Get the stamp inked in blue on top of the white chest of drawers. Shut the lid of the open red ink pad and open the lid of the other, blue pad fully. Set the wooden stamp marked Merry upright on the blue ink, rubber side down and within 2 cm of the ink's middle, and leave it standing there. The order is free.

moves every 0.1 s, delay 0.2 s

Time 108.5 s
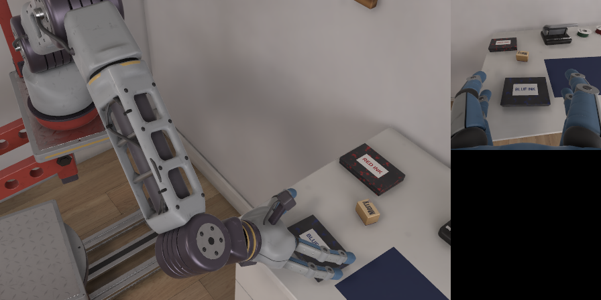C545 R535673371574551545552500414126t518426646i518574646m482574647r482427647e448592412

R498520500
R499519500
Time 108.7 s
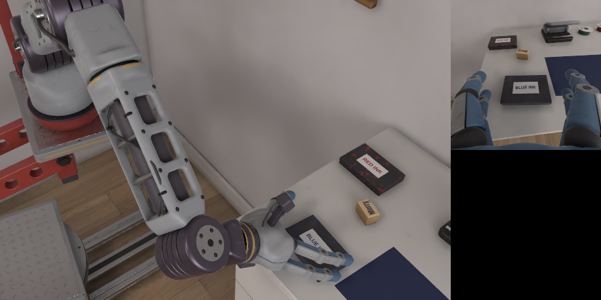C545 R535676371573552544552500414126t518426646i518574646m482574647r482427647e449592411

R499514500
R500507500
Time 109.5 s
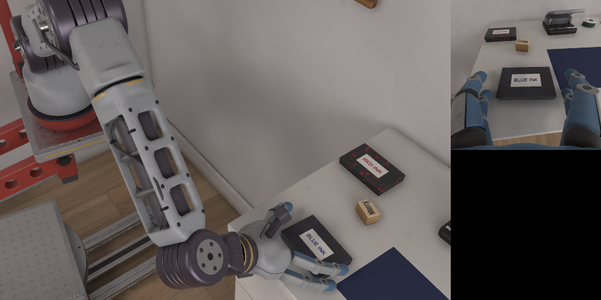C545 R534682371573552544551500414126t518429647i518571647m482571647r482429647e449595410

Rt500503500i500495500m500497499r500504499
Rt500501500i500496500m500497499r500503499
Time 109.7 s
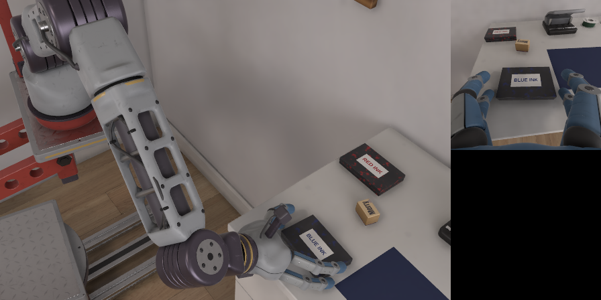C545 R534682371573552544552500414113t518436647i518564647m482565647r482435647e449595410

Rm500498500r500502500
Rt500502500i500499500r500502500
Rt500502501i500495501m500494501r500506501
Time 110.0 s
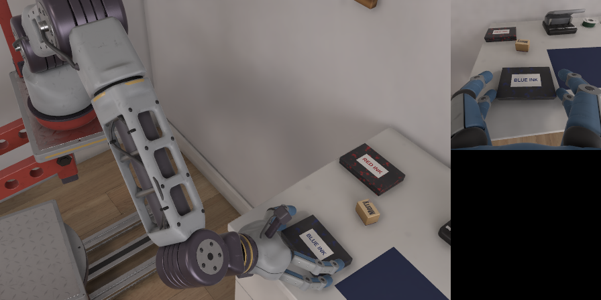C545 R534682371573552544552500414109t518437647i518561647m482563647r482438646e449595410

Rt500510502i500483502m500482502r500519502
Rt500518502i500471501m500470501r500531501
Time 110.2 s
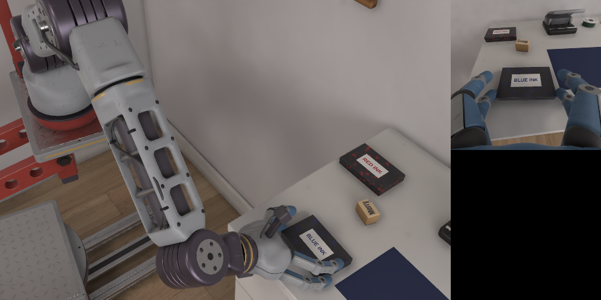C545 R534682371573552544551500414107t518438647i518561647m482562647r482438646e449595410

R500498500t500499499i500506499m500500499r500499500
R500495500t500492498r500499500
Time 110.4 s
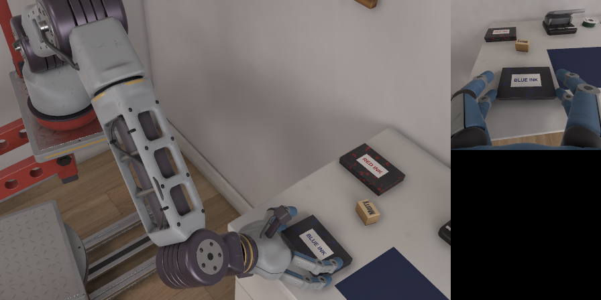C545 R534682371573552544551500414091t518444648i518551648m482561647r482440647e449595410

R501491501500501499500
R503489502m500499500
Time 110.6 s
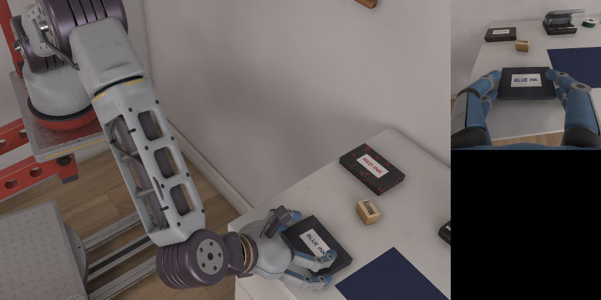C545 R534682371573552544552500414087t518446648i518549649m482562646r482439647e449595410

R504489502501500498500m500498501
R503490502
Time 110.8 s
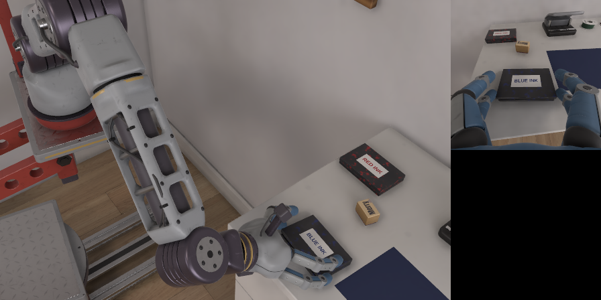C545 R535680371574551544551500414104t518440647i518560647m482562646r482438647e449593411

R502494501r500502500
hold
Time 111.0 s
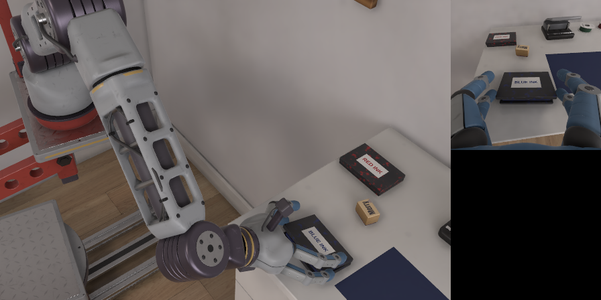C545 R536678371575550544551500414105t518440647i518561647m482562646r482438647e449593411

Rm500497501
hold
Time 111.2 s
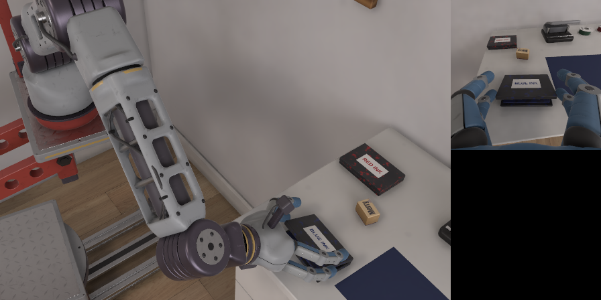C545 R536676372575550544551500414105t518440647i518561647m482562646r482438646e449593412

R500499500r500503500
R503494502500500499500m500497501
R507488505501500498500
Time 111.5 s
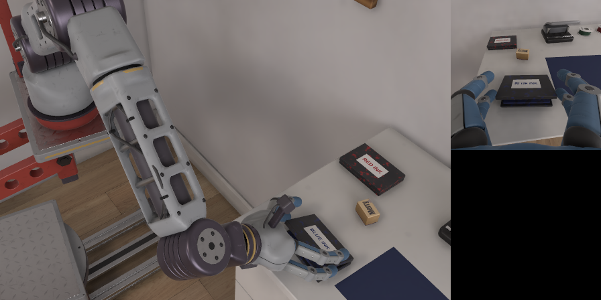C545 R536677372575550544551500414105t518440647i518561647m482562647r482438646e449593412

R513484508501500498500m500496501r500503501
R518483510501500499500
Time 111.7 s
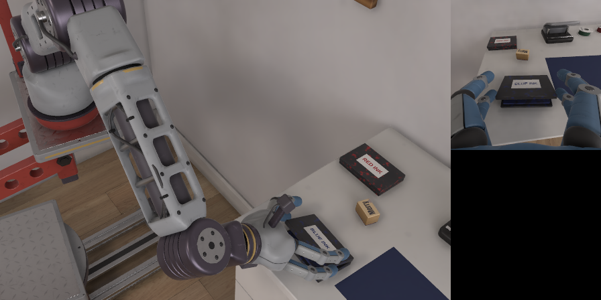C545 R537675372575549544551500414105t518440647i518561647m482562647r482438646e449592412

R518486511498500504500
R517491510495500509500m500496500
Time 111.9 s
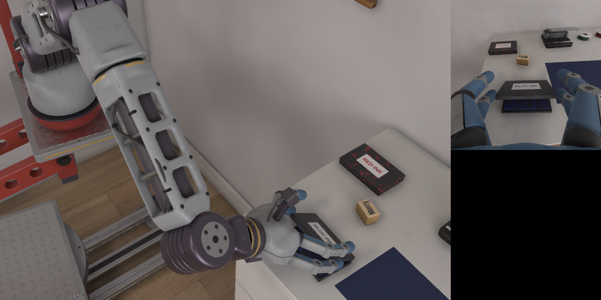C545 R540672374576548545551500414105t518440647i518561647m482562647r482438646e450591414

R515494509492500513500r500504501
R514496508490500516500
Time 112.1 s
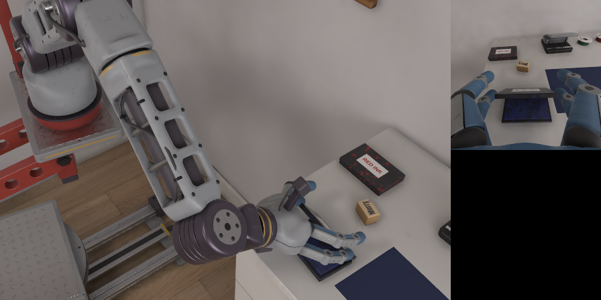C545 R543669376574551544551500414105t518440647i518561647m482561647r482438646e452589417

R513498508489500517500
R514499508489500517500r500505501
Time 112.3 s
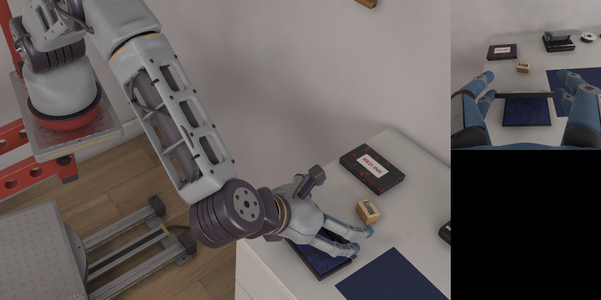C545 R546668378568561541551500414105t518439647i518561647m482561647r482438646e454586421

R514500508490501517500
R514502508490501517500
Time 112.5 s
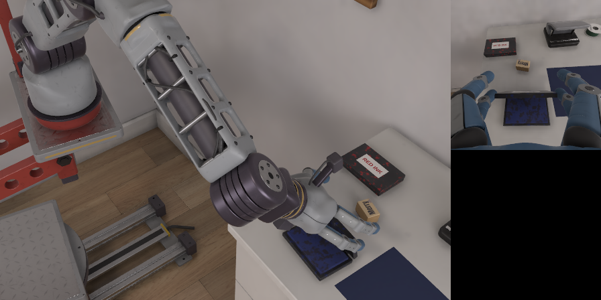C545 R549668379560572536551500414105t518439647i518561647m482561646r482438646e457585424

R513503508490500516500r500505501
R512505508492500514500
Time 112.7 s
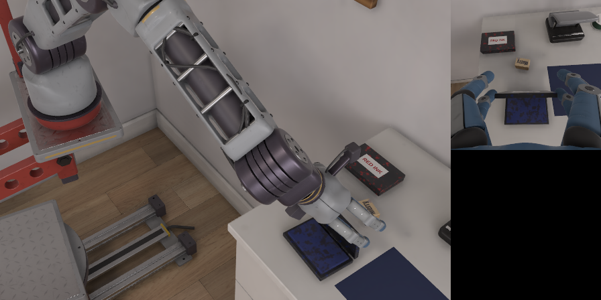C545 R551669381551581530551500414105t518439647i518561647m482561646r482438646e460585428

R511507507497500505500
R510511506502500495500r500505501
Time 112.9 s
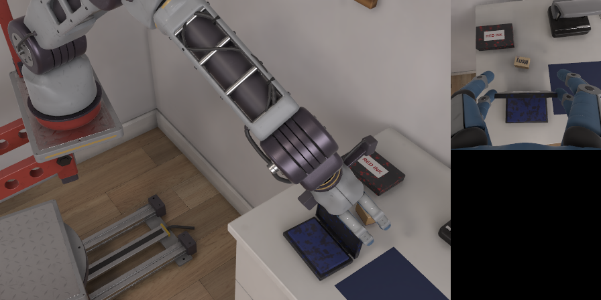C545 R554670382541588525551500414105t518439647i518561647m482561646r482438646e464586430

R508514505507500488500m500495501r500505501
R507518505510500484500
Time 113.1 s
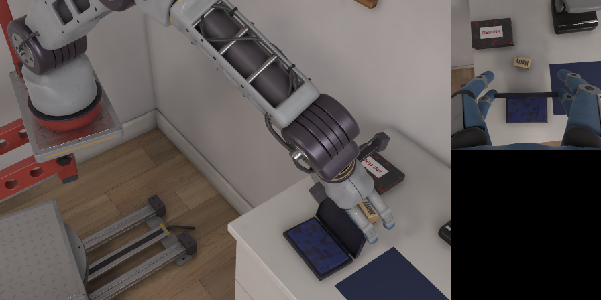C545 R556671384540589524551500414105t518439647i518561647m482561646r482439647e465587430

R506521503510500483500
R504522502509500483500
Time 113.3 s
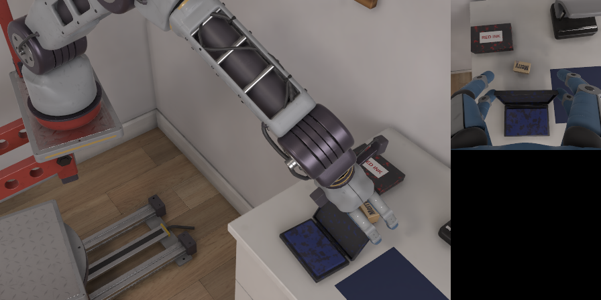C545 R558674385548583529551500414105t518439647i518561647m482561646r482439647e464589428

R503519501508500486500r500506501
R501516500507500489500
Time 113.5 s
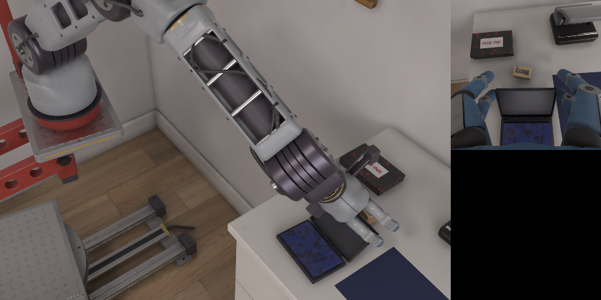C545 R559678386557575534551500414105t518439647i518561647m482561646r482439647e464591425

R500510500505500491500
R499507499504500494500
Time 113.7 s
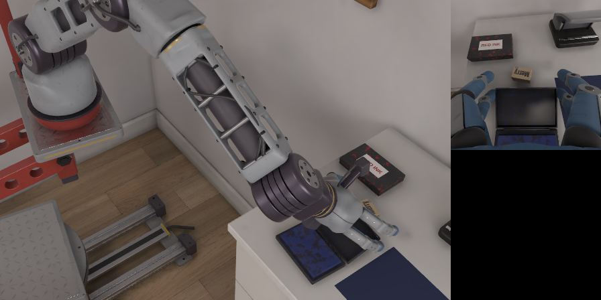C545 R560682386564567538551500414105t518439647i518561647m482561646r482439647e464594422

R499502499502500496500m500494501
hold
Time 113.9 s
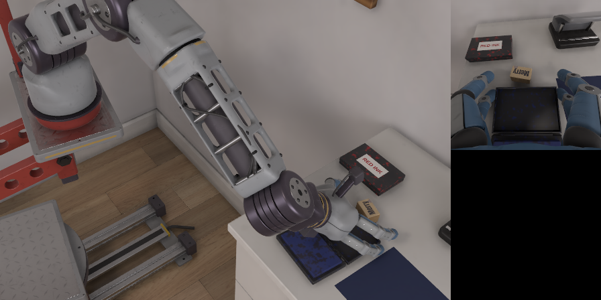C545 R560684386567562540551500414105t518439647i518561647m482562646r482439647e464595420

hold
hold
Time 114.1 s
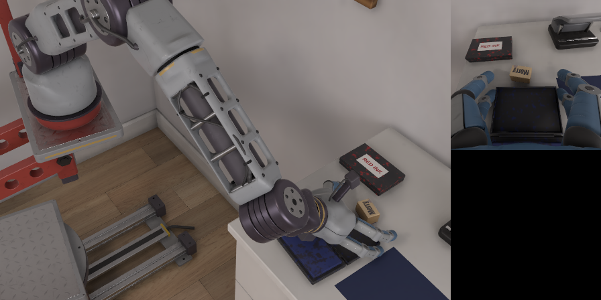C545 R560684386569560541551500414105t518439647i518561647m482561646r482439647e464595420

Rt500498500i500502500m500496502r500504501
R500498500t500494500i500506500m500500502r500500502
R500492500t500492500i500507500m500503502r500496502
R500484501m500504501r500495501
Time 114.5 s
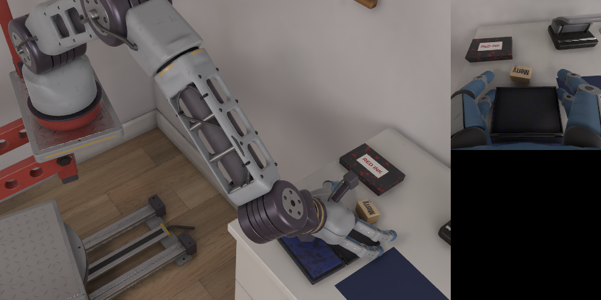C545 R560684386569560541551500414108t518438647i518562647m482562647r482439647e464595420

R500471501501500498500t500498500m500505500r500495500
R502460502503500496500m500503499r500497499
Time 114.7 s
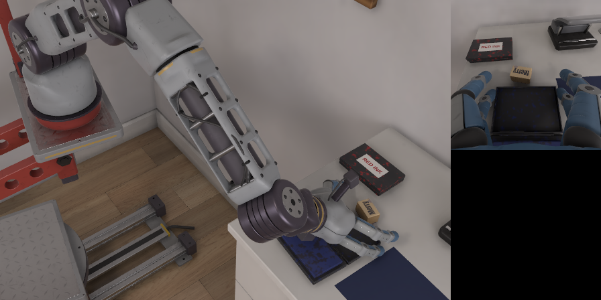C545 R560682386569560541551500414119t518432647i518567647m482564648r482436648e463594421

R507458506504500494500m500502499
R513465511504501494500m500501499r500499499
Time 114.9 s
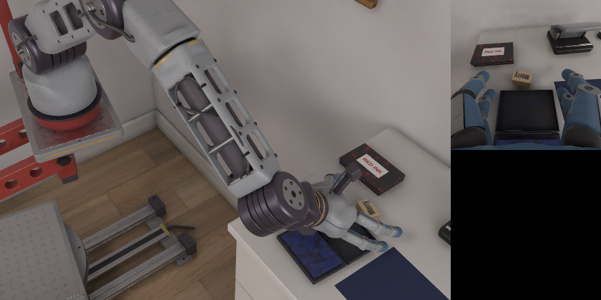C545 R560675386570559541551500414121t518431647i518568647m482567648r482433648e461591422

R515483513503501495500
R513498511502500496500
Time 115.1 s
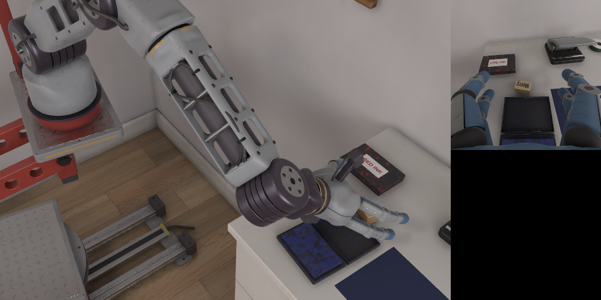C545 R562667388572554543551500414121t518431647i518568647m482568647r482432647e461588424

R508505506
hold
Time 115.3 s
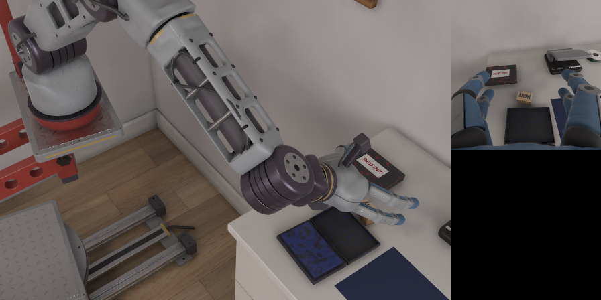C545 R565664390574551543550500413121t518431647i518568647m482568647r482432647e462589425

hold
hold
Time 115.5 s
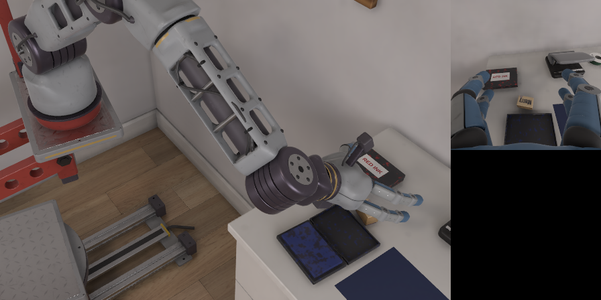C545 R566665391575550544550500414121t518431647i518568647m482568647r482432647e462589425

R500505501t500504500i500497500m500497500r500503500
R500510501t500507500i500493500m500494500r500506500
R500514501t500510500i500491500m500491500r500509500
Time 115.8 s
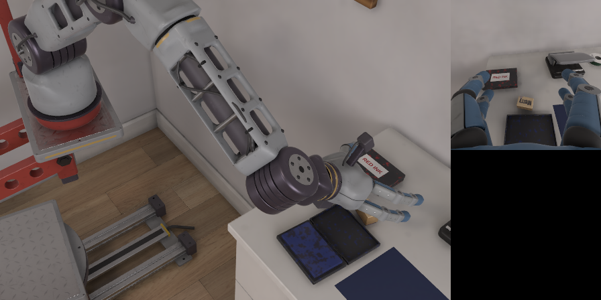C545 R566665391575550544550500414121t518432647i518568647m482568647r482432647e462589425

R499515501t500509500i500490500m500490500r500510500
R499516501t500507500i500490500m500490500r500510500
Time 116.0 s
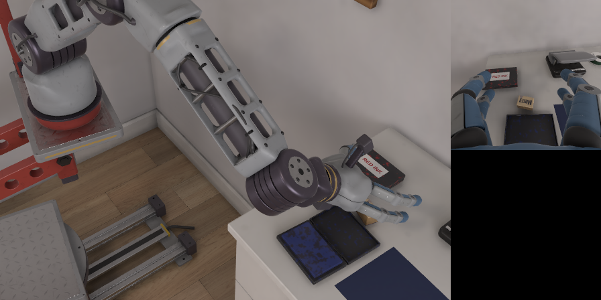C545 R566667392575550544550500414110t518437647i518563647m482563647r482436647e463590424

R500515501t500505500i500489500m500489500r500511500
R500515501500501500500t500505500i500489500m500489500r500511500
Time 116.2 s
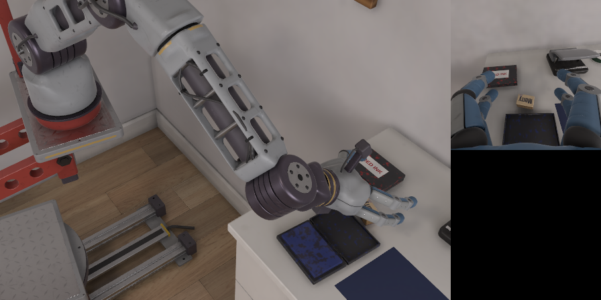C545 R566671392575550544550500414098t518443647i518557647m482557647r482443647e464591424

R500515501t500506500i500489500m500489500r500511500
R500515500t500507500i500489500m500489500r500511500
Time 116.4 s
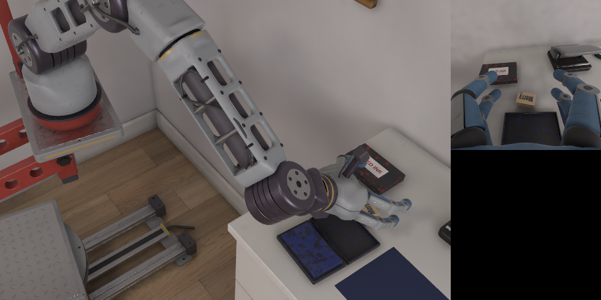C545 R566674392575550544550500414088t518446647i518550647m482551647r482449647e464593423

R500515500t500508500i500495500m500496500r500504500
R500514500t500508500i500496500m500496500r500504500
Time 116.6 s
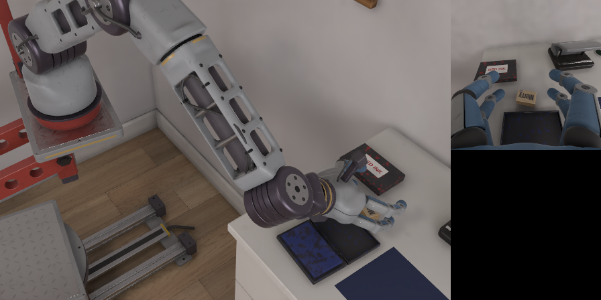C545 R566677392575550543550500413077t518450647i518544647m482544647r482456647e465594423

R500512500t500503500i500499500m500499500r500501500
R500508500t500506500i500485498m500484498r500516498
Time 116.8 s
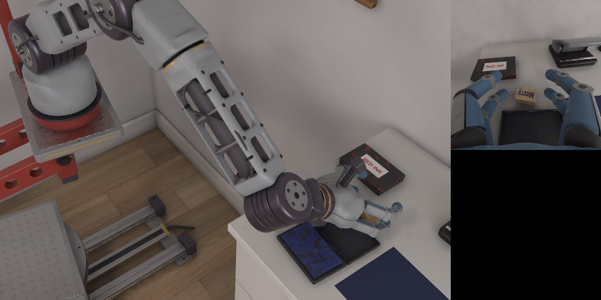C545 R566680392575550543550500413069t518455647i518540647m482540647r482459647e465595422

Rt500501500i500499500m500499500r500501500
Rt500503500m500502500r500498500
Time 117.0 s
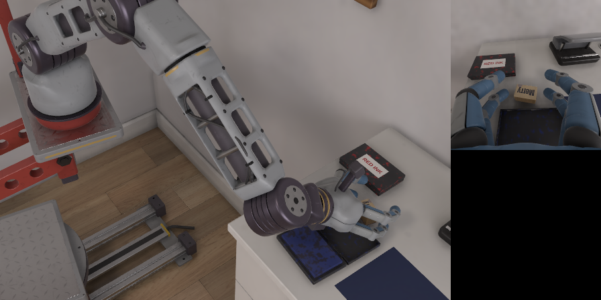C545 R566682392575550543550500413065t518458647i518539647m482539647r482461647e466596421

hold
Ri500497500m500497500r500503500
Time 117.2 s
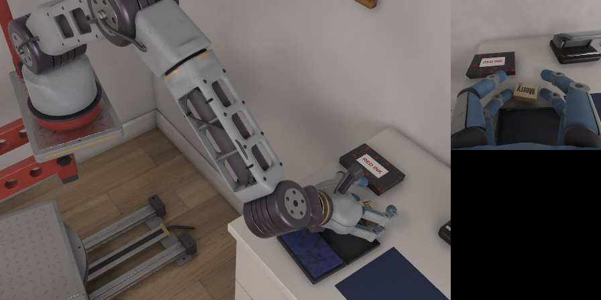C545 R566682392575550543550500413058t518460647i518534646m482534647r482466647e466596421

Rt500504500i500492500m500492500r500508500
Rt500508500i500489500m500488500r500511500
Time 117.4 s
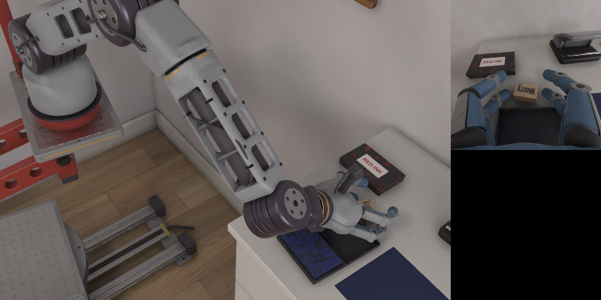C545 R566682392575550543550500413060t518461647i518537647m482537647r482463647e466596421

Rt500510500i500495500m500495500r500505500
Rt500510500i500495500m500495500r500505500
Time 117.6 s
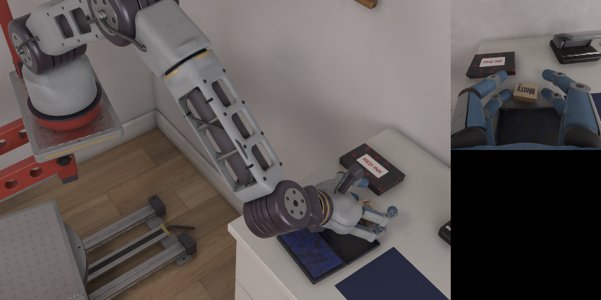C545 R566682392575550543550500413053t518464647i518532647m482532647r482468647e466596421

Rt500505500i500496500m500497500r500504500
Rt500503499i500495499m500494499r500506499
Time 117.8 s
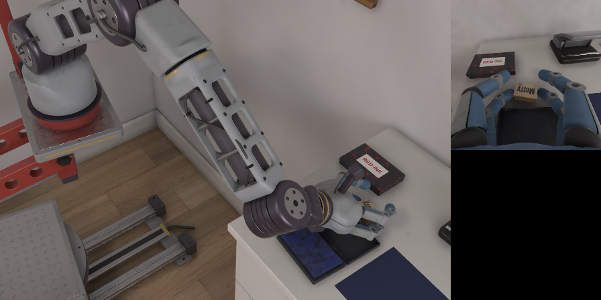C545 R566682392575550543550500413042t518470647i518528647m482528647r482471647e466596421

Rt500510496i500483494m500482494r500518494
R500499500t500517494i500474490m500471489r500528489
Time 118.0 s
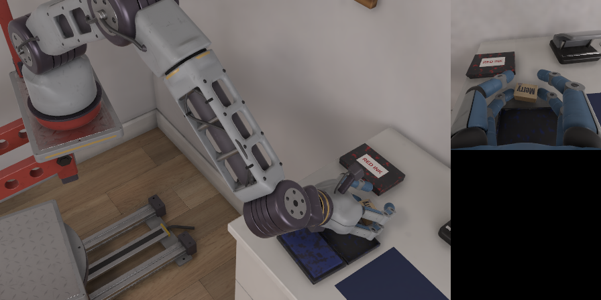C545 R566682392575550543550500413036t518474647i518525647m482527647r482473647e466596421

R500495500t500513495i500480492m500473490r500526490
R499489499t500492504i500513505m500499501r500501501
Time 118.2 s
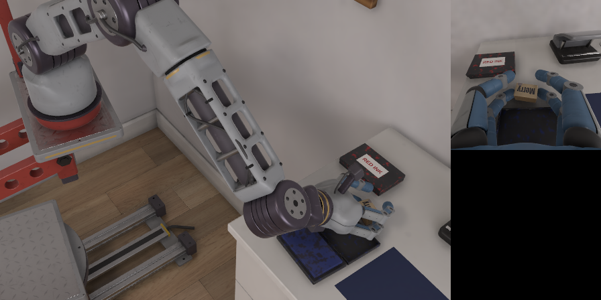C545 R566682392575550543550500413020t518480644i518516644m482526646r482474646e466596421

R497479498t500487505i500521508m500499500
R493472495m500498500
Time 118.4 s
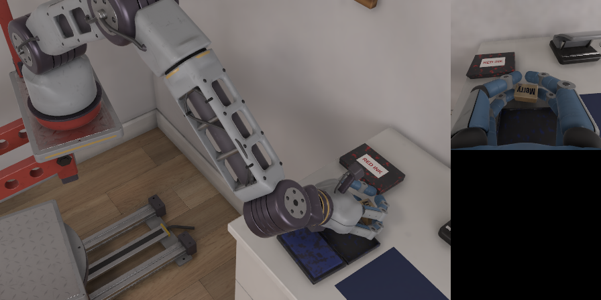C545 R566681392575550543550500413000t518488641i518503639m482526646r482475646e465595422

R482471488r500503500
R469478479m500496499r500504499
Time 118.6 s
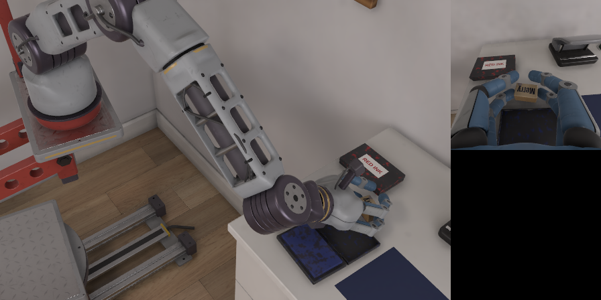C545 R565676392575550543550500413027t518477646i518520646m482527647r482473647e463592423

R459487472r500505499
R456498469m500495499
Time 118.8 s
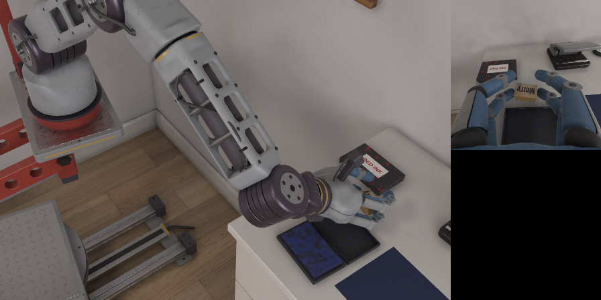C545 R561671389575550543550500413032t518476646i518524647m482527647r482473647e459589422

R458506471r500505499
R463510475r500506499
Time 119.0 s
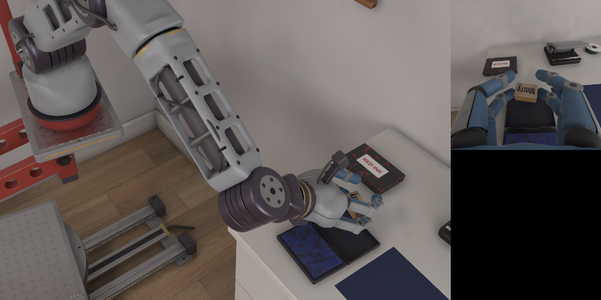C545 R552669383575550543549500413033t518476646i518524647m482527647r482473647e454588419

R473511482m500494498
R483509488r500506498
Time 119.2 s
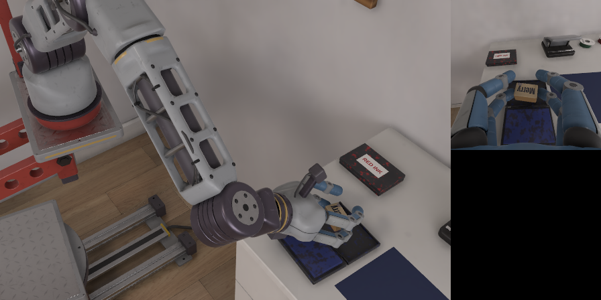C545 R544670377575550543549500413033t518476646i518524647m482527647r482473647e451589416

R493506495m500493498r500507498
hold
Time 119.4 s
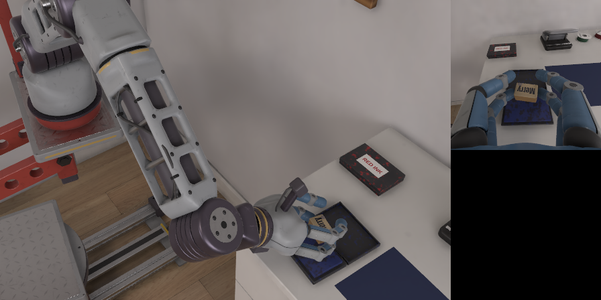C545 R539672373575550543549500413033t518476646i518524647m482527647r482474647e449590414

hold
R500500500m500492498r500507498
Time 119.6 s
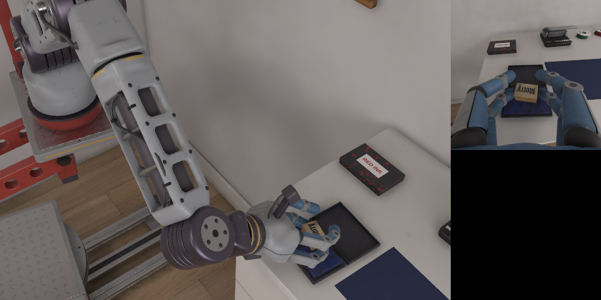C545 R538673373575550543550500413033t518476646i518524647m482527647r482474647e449590414

Rr500508498
R500504501
R501508501m500491498
R501511501r500508498
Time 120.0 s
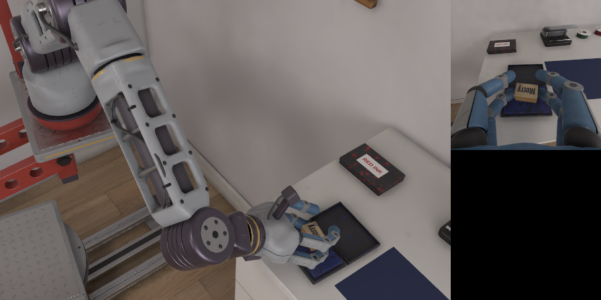C545 R538673373575550543550500413033t518476646i518524647m482527647r482474647e449590413

R501511501m500490498r500509498
R501509501
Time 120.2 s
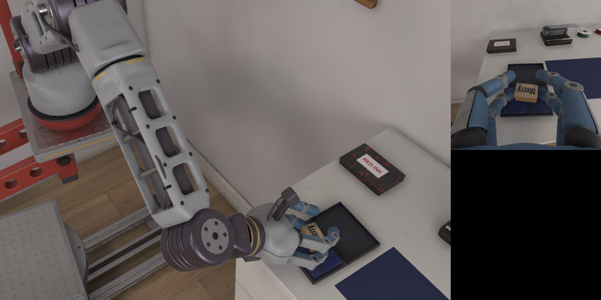C545 R538675373575550543550500413033t518476646i518524647m482526647r482474647e450592413

R500507501m500490498
R500503500
